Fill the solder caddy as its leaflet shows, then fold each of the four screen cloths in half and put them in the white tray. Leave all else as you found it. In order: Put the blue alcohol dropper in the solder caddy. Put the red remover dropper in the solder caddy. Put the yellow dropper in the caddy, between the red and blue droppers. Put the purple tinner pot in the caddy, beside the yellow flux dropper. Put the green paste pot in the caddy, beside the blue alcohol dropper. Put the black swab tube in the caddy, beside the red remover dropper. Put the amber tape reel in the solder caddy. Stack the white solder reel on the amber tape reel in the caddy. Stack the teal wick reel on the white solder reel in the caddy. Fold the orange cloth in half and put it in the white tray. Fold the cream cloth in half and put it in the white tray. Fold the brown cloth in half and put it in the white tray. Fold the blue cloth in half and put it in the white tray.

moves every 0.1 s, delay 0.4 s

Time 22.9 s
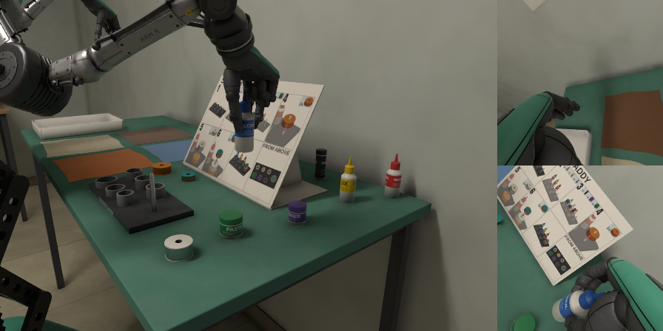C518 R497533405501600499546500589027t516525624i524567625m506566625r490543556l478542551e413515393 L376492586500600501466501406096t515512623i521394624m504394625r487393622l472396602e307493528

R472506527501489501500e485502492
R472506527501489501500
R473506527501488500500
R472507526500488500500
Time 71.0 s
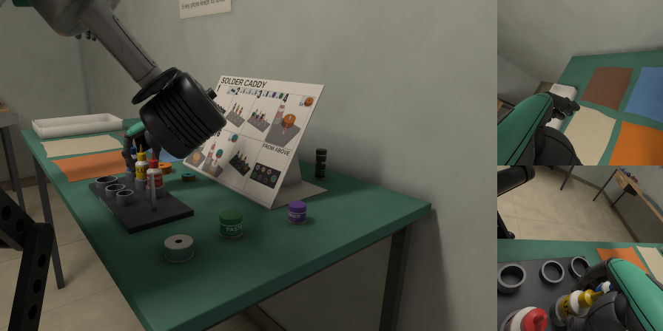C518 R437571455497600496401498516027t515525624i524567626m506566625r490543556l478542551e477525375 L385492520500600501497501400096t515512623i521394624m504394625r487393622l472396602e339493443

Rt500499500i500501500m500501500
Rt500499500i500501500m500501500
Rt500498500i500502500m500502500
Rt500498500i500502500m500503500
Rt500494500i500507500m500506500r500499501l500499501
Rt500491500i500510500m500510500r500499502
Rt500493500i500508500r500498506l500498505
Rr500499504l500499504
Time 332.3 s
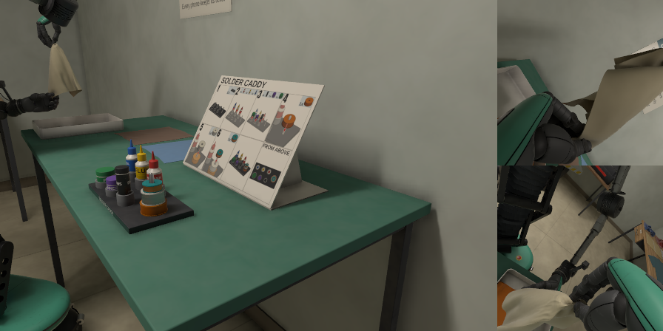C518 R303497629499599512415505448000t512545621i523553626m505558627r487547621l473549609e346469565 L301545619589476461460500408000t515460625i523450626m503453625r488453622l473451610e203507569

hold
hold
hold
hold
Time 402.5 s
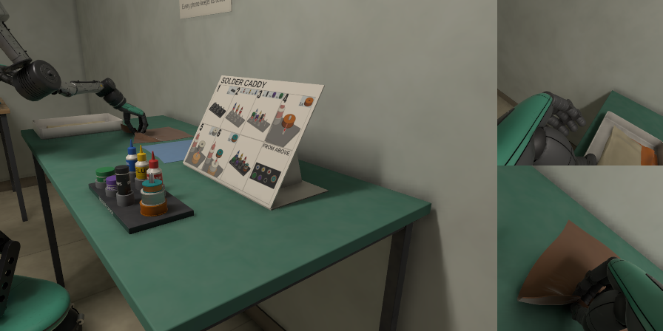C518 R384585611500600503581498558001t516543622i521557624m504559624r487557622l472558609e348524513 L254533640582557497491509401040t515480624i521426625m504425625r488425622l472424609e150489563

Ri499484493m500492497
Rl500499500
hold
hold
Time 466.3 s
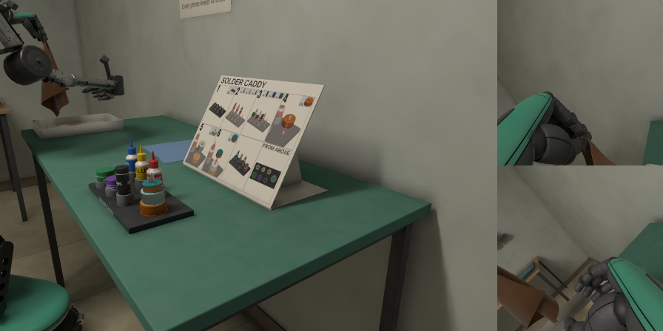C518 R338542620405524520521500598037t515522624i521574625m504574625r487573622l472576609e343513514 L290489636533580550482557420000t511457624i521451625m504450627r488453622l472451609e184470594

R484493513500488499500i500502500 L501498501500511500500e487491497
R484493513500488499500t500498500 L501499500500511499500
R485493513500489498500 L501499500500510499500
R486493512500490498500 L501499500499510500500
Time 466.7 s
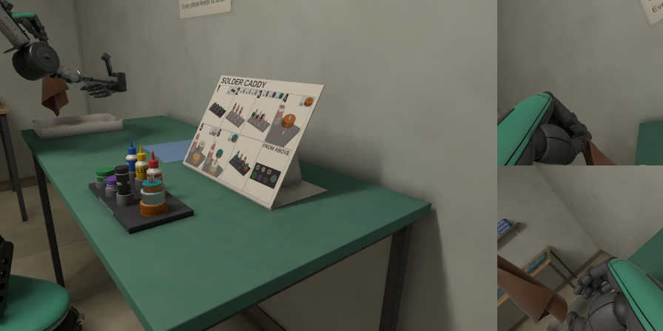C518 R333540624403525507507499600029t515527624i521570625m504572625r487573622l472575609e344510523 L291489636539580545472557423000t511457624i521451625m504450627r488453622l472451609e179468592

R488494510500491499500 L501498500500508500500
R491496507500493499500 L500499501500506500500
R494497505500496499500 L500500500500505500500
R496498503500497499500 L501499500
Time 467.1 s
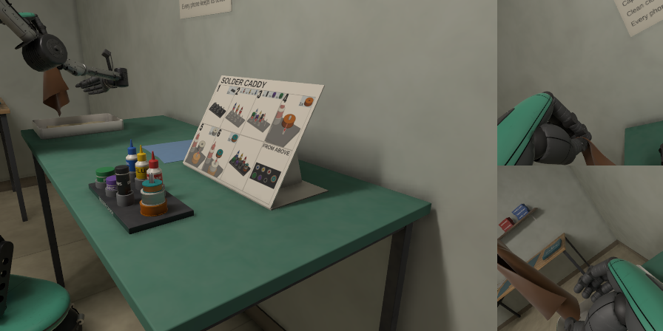C518 R325537630404527488488499599036t515522624i521572625m504573626r487573622l472575609e344502539 L292489636546580538459557429000t511456624i521451625m504449627r488453622l472451609e174465591

hold
hold
hold
hold
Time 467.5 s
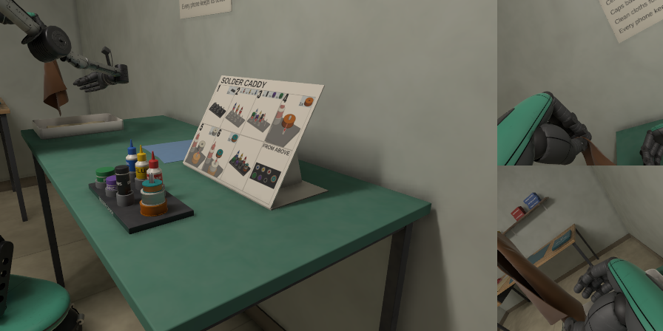C518 R321535632406527480479500598036t515522624i521572625m504573626r487573622l472575609e344497547 L292488636549580534453557433000t511456624i521451625m504449627r488453622l472451609e172463590

hold
hold
hold
hold
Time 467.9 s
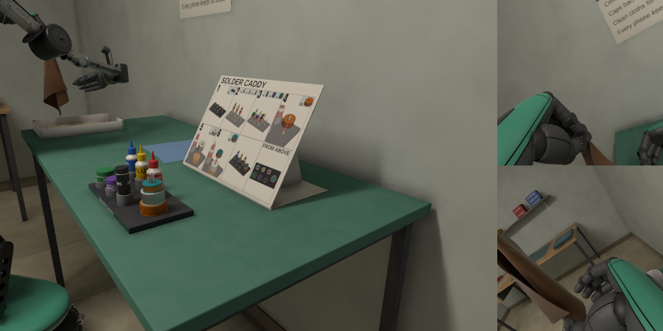C518 R321535632406528478478500597036t515522624i521572625m504573626r487573622l472575609e344497547 L293488636549580534453557433000t511456624i521451625m504449627r488453622l472451609e172463590

hold
hold
hold
hold
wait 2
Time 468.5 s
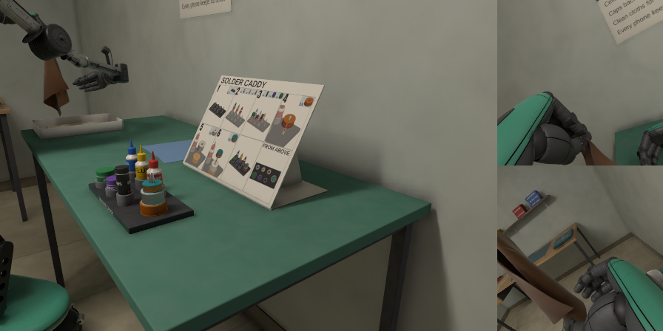C518 R321535632406528479478500597036t515522624i521572625m504573626r487573622l472575609e344497547 L293488636549580534453557433000t511456624i521451625m504449627r488453622l472451609e172463590

hold
hold
hold
hold
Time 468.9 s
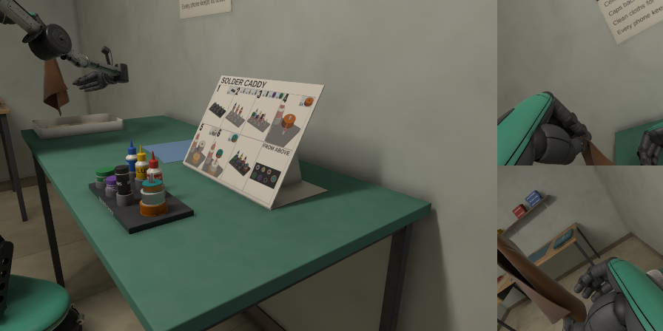C518 R321535632406528479478500597036t515522624i521572625m504573626r487573622l472575609e344497547 L292488636549580534453557433000t511456624i521451625m504449627r488453622l472451609e172463590

hold
hold
hold
hold
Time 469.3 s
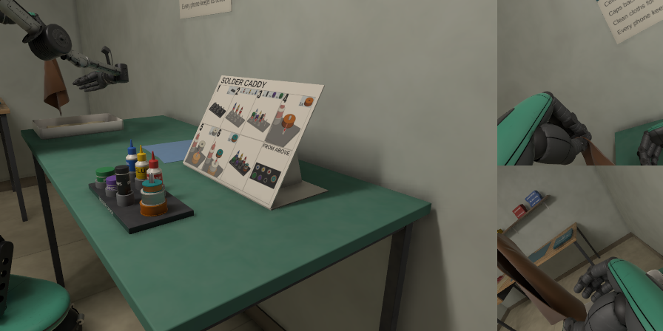C518 R321535632406528479478500597036t515522624i521572625m504573626r487573622l472575609e344497547 L292488636549580534453557433000t511456624i521451625m504449627r488453622l472451609e172463590

hold
hold
hold
hold
hold
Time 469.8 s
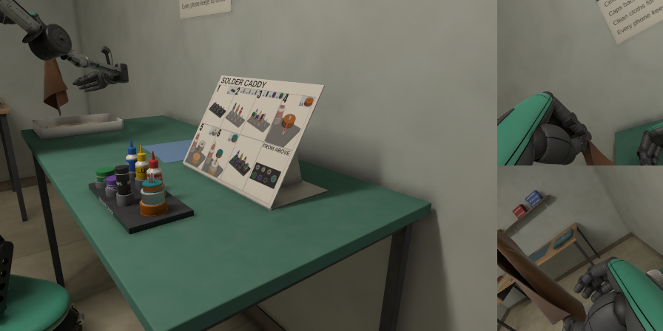C518 R321535632406528479478500597036t515522624i521572625m504573626r487573622l472575609e344497547 L292488636549580534453557433000t511456624i521451625m504449627r488453622l472451609e172463590

hold
hold
hold
hold
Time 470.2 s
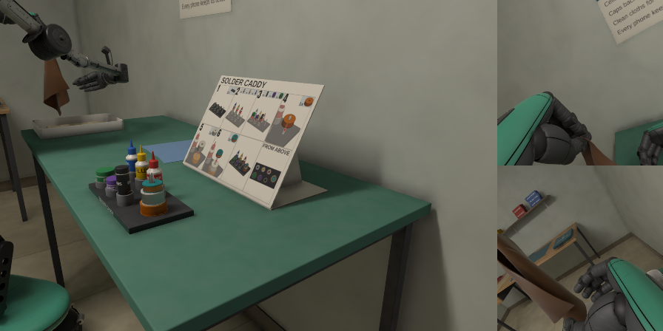C518 R321535632406528479478500597036t515522624i521572625m504573626r487573622l472575609e344497547 L292488636549580534453557433000t511456624i521451625m504449627r488453622l472451609e172463590

hold
hold
hold
hold
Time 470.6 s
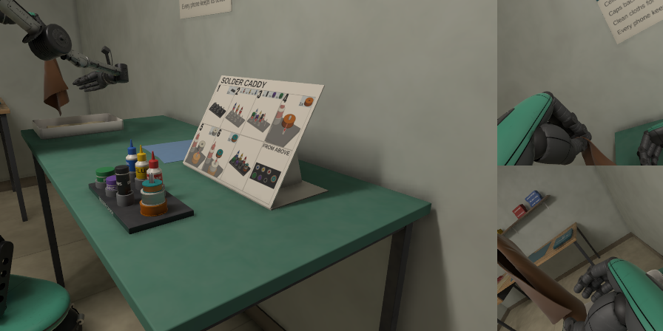C518 R321535632406528479478500597036t515522624i521572625m504573626r487573622l472575609e344497547 L292488636549580534453557433000t511456624i521451625m504449627r488453622l472451609e172463590

hold
hold
hold
hold
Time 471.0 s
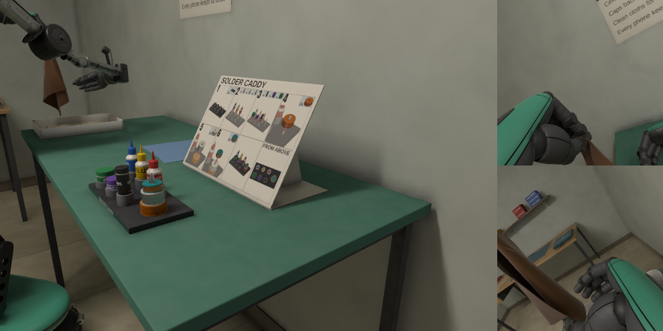C518 R321535632406528479478500597036t515522624i521572625m504573626r487573622l472575609e344497547 L292488636549580534453557433000t511456624i521451625m504449627r488453622l472451609e172463590

hold
hold
hold
hold
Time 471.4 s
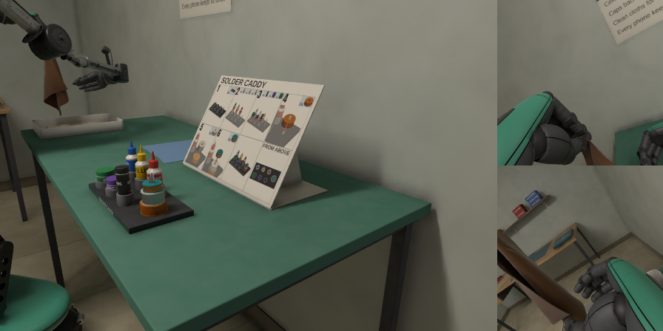C518 R321535632406528479478500597036t515522624i521572625m504573626r487573622l472575609e344497547 L292488636549580534453557433000t511456624i521451625m504449627r488453622l472451609e172463590

hold
hold
hold
hold
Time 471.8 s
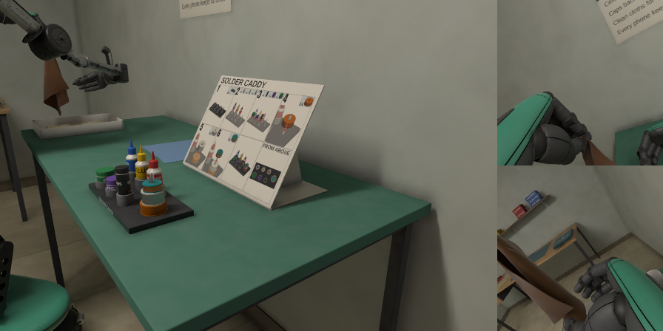C518 R321535632406528479478500597036t515522624i521572625m504573626r487573622l472575609e344497547 L292488636549580534453557433000t511456624i521451625m504449627r488453622l472451609e172463590

hold
hold
hold
hold
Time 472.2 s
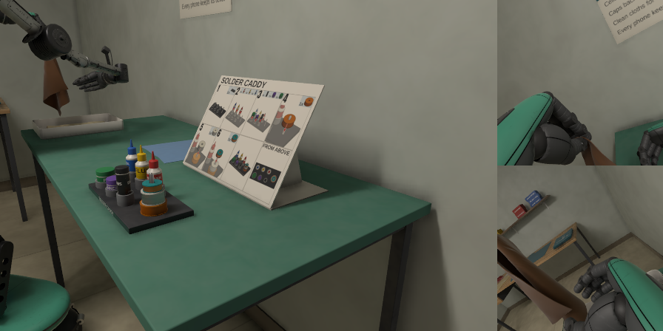C518 R321535632406528479478500597036t515522624i521572625m504573626r487573622l472575609e344497547 L292488636549580534453557433000t511456624i521451625m504449627r488453622l472451609e172463590

hold
hold
R498500499t500502500i500498500m500497500r500497500l501497500
R496500498t500505499m500498499
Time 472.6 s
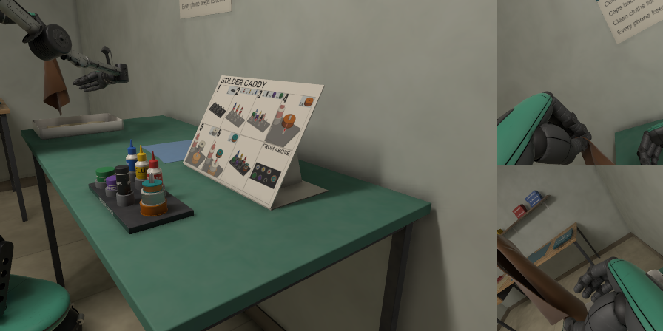C518 R321535632406528479478500597036t515522624i521572625m504573626r487573622l472575609e344497547 L292488636549580534453557433000t511456624i521451625m504449627r488453622l472451609e172463590

R492501497500499500500t500501500m500498500l500498500
R489502495500498500500t500505499i500497499m500498499
R484503494500498500500t501511498i500494499m500496499
R481503493500498500500t500500501i500499500m500499500
R479505492t500496501i500502501m500501501
R480505493
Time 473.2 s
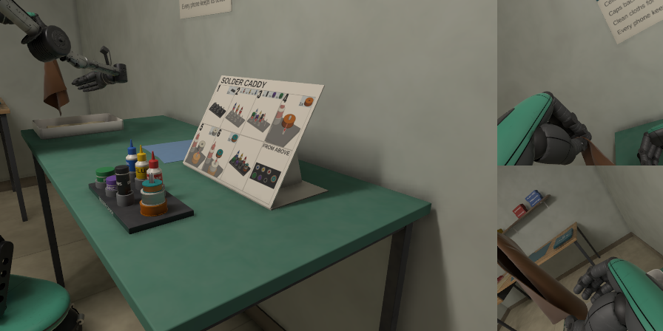C518 R319536632407528478477500597031t515524624i521570625m504570625r487570622l472572609e343499545 L293488636549580534453557433000t511456624i521451625m504449627r488453622l472451609e172463590

R483505495
R486504497500500501500
R490503498
R495501499
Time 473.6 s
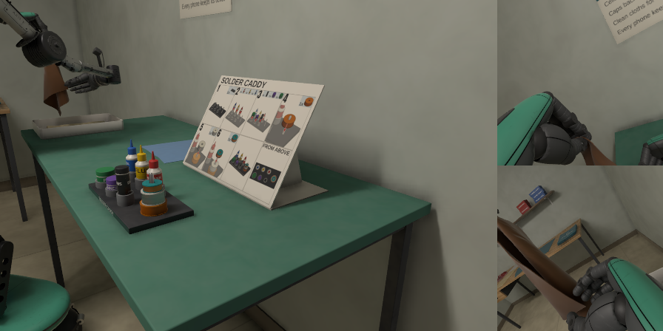C518 R311538629407528476475500597028t515526624i521569625m504569625r487570622l472573609e339504540 L292488636550580534453557433000t511456624i521451625m504449627r488453622l472451609e172463590

R498501499
hold
hold
hold
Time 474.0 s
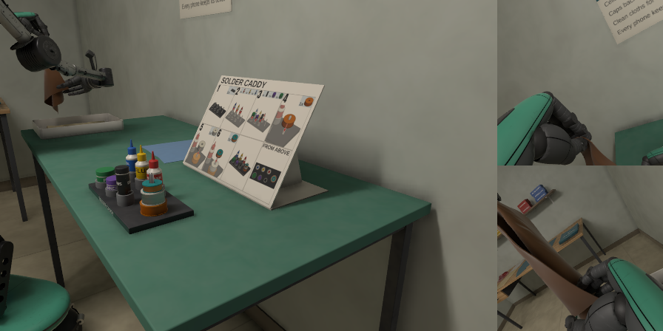C518 R306539628407527476475500597030t515524624i521569625m504569626r487570622l472573609e338505539 L292488636549580534453557433000t511456624i521451625m504449627r488453622l472451609e172463590

hold
R500499500
hold
hold
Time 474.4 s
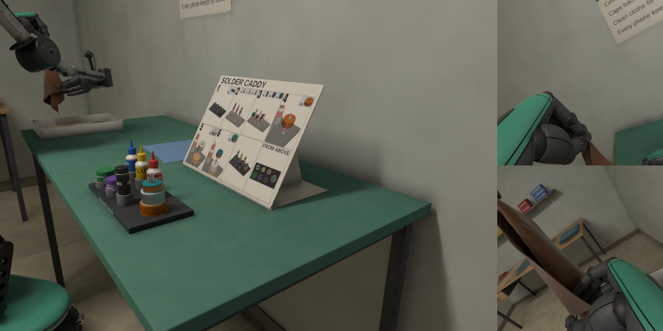C518 R305539627407527476475500597030t515524624i521569625m504569626r487570622l472573609e337506539 L293488636549580534453557433000t511456624i521451625m504449627r488453622l472451609e172463590

hold
hold
hold
hold
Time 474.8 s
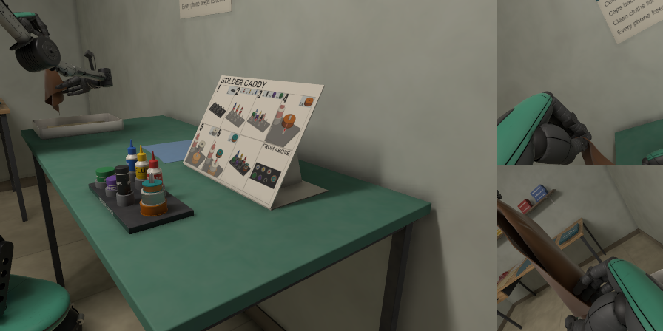C518 R305539627407527476475500597030t515524624i521569625m504569626r487570622l472573609e337506539 L292488636549580534453557433000t511456624i521451625m504449627r488453622l472451609e172463590

hold
hold
hold
hold
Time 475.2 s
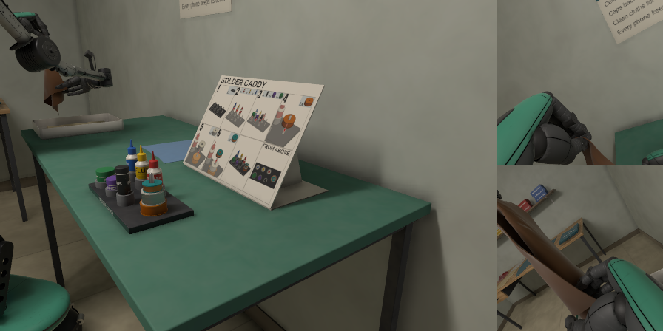C518 R305539627407527476475500597030t515524624i521569625m504569626r487570622l472573609e337506539 L292488636549580534453557433000t511456624i521451625m504449627r488453622l472451609e172463590

hold
hold
hold
hold
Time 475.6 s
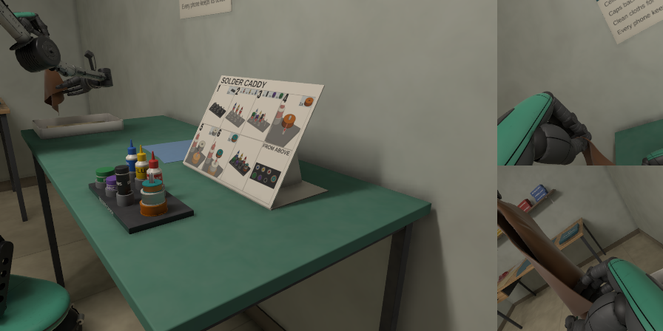C518 R305539627407527476475500597030t515524624i521569625m504569626r487570622l472573609e337506539 L292488636549580534453557433000t511456624i521451625m504449627r488453622l472451609e172463590

hold
hold
hold
hold
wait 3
